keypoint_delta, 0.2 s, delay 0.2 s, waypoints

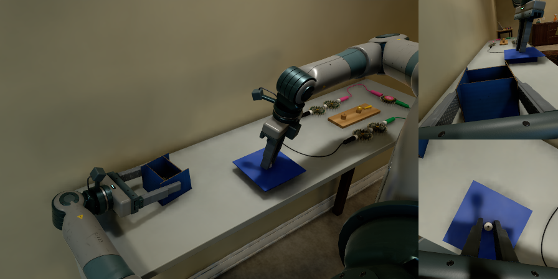R 149 593 732, -16 98 13, 63 0 77, 23. L -143 596 680, 74 20 64, 66 -1 -75, 98. Base. Camera 640, -2 57 82, 100 3 0

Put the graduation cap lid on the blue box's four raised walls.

R500500499503500504497500497 L501500500495501507504500495 B500500500
